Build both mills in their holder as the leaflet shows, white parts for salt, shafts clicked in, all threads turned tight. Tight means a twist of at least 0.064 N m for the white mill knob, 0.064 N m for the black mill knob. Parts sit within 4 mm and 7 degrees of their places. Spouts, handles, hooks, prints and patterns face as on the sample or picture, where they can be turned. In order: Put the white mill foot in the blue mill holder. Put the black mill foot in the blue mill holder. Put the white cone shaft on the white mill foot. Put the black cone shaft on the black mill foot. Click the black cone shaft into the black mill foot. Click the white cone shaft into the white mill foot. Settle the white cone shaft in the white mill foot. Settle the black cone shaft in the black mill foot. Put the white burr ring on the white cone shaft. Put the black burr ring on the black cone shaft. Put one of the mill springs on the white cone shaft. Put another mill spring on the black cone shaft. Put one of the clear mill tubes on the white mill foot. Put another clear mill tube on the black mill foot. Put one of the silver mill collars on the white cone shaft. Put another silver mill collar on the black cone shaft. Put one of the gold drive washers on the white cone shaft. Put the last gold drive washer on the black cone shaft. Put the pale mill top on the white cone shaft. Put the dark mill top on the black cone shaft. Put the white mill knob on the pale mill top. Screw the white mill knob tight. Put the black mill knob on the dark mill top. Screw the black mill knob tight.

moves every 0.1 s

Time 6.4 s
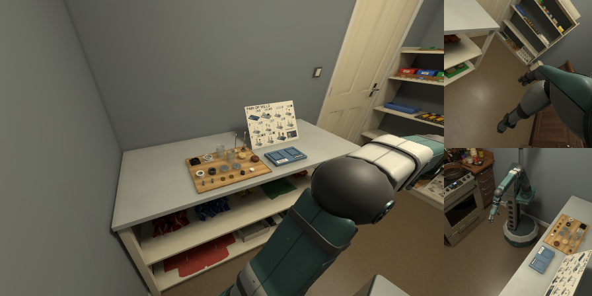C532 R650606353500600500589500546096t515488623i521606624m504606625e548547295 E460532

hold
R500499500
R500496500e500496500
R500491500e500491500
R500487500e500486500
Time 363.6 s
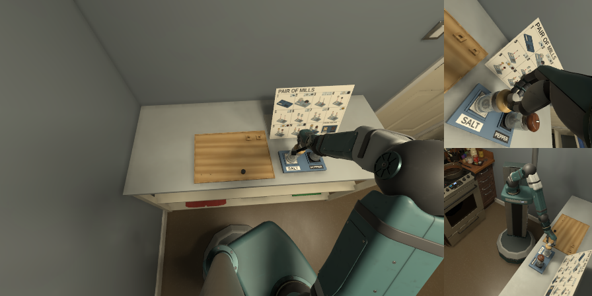C562 R595675348517599499512499599019t515529624i524563625m506564625e568553268 E562562

R507499499508544531500
R506500497513545530500t501505499i499497500m500497500
R505501496517542527500
R504501495517533521500i499497499m500497499
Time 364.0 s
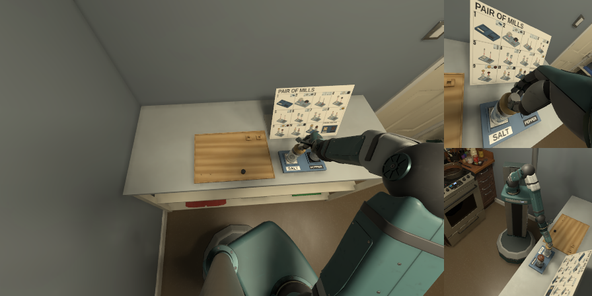C562 R595675348479596520567499574019t515530624i524562626m506564626e570553267 E562562

R502501496514523514500
R501501497509513508500
hold
R501500499501501501500
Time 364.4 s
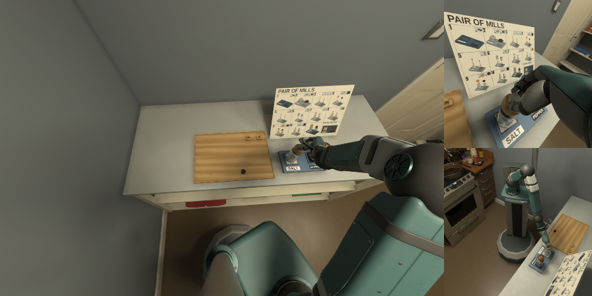C562 R595675347474591533578500562019t515529624i524563625m506563625e571554267 E562562

hold
R500500500
R500500501498497498500t501503500i500498500m500499500
R499500501494492495500t499500500i500500501m500500501
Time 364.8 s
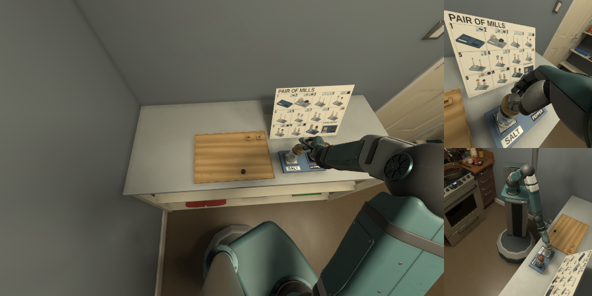C562 R596675348475592531577500564019t515529625i524563626m506563625e571554267 E562562

R498499502489484490500t500498500i500502500m500502500
R497499504485473483500t499496500i500504500m500505500
R496499505483464476500i500504499
R495499504484457472500i500504500m500503500
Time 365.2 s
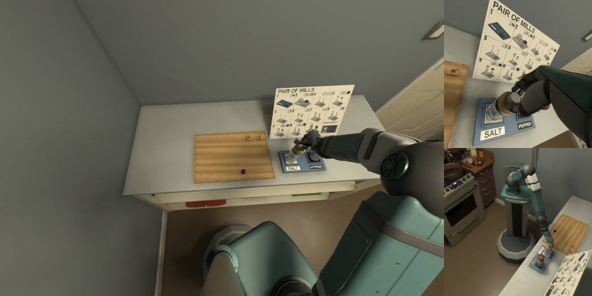C562 R595675348495600504543499590027t515526625i524567625m506568625e570554268 E562562

R494499502488456470500
R494500500494459470500
R494501499498467474500
R496501498500477481500
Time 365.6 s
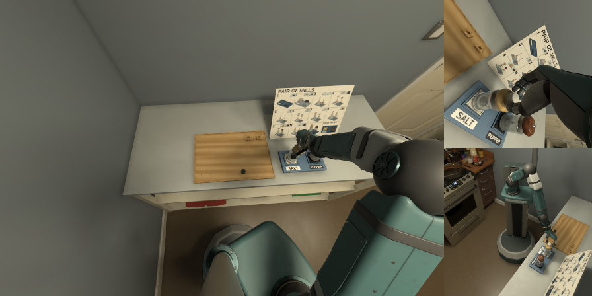C562 R595675348534594504490500599028t515525625i524569626m506568625e567553268 E562562

R498501499500487488500
hold
R499500500500499499500
hold
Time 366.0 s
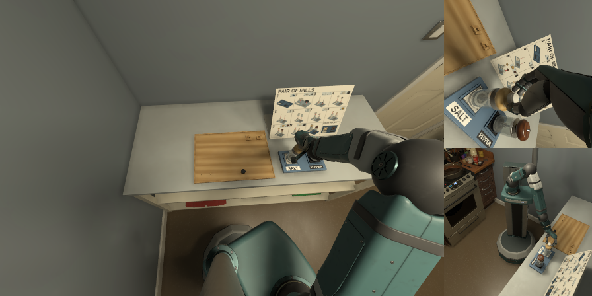C562 R594675348540591507482501598028t515525625i524569626m506568625e567553268 E562562

hold
Rt500508500i500494500m500496501
hold
Ri500494500m500495500
Rt500501499i500493499
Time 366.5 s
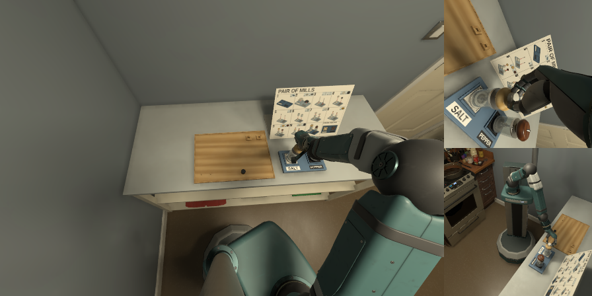C562 R594675348540592507482500598020t515530625i524564626m506565626e567553268 E562562

Rt501504499i500498499
Rt501509498i499497499m500497499
R501499500500503503500t501510498i499499499
R502499501499508507500
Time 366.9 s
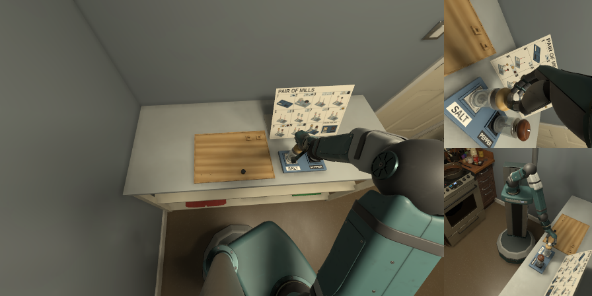C562 R594675348538592506484500599018t515530625i524562625m506565626e567553268 E562562

R503499501500516514500t501508498i499497499
R504498501501527522500m500496498
R506498500504536527500
R507499499509542530500
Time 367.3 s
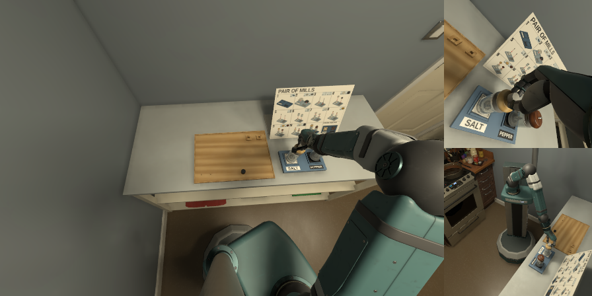C562 R595675348511599498520499598018t515531625i524563625m506564625e569554268 E562562

R505500498513544529500
R504500496516541527500
R504501495516532521500
R503501496513522514500
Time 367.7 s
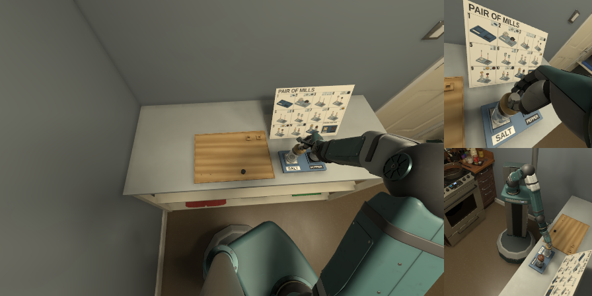C562 R595675348478595522570500572018t515530625i524563625m506564625e571553267 E562562

R501501497509512508500
R500500499504505503500
Rt500508498i500496499m500498500
R501500500500500500500
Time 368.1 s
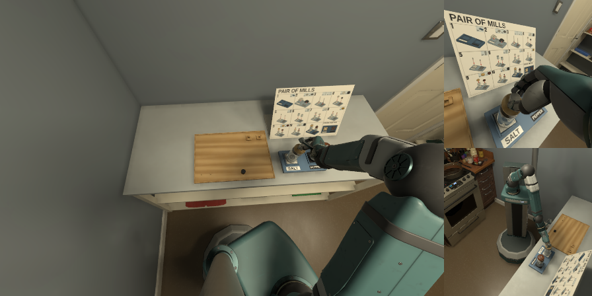C562 R595675347474591532577500563018t515530625i524563626m506564625e571554267 E562562

hold
R500500500498497498500t500504499i499498500m500499500
R499500501494492495500t500499500i499500500
R498499503490484490500t500497500i500502500m500502500
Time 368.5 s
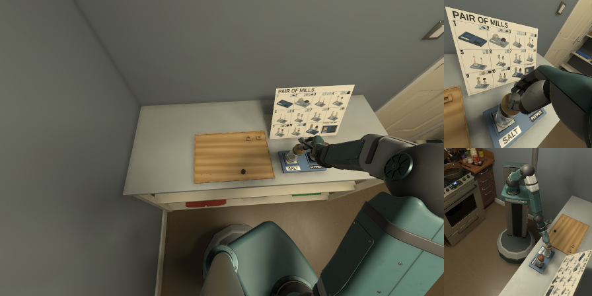C562 R596675347476593527574499567019t515530625i524564626m506565625e571554267 E562562

R497499504485474483500t500496500i500504500m500504500
R496499504484464477500t500494500i500506500m500506500
R494499503485458472500t500496500i500504500m500503500
R494500502489457471500t500498500
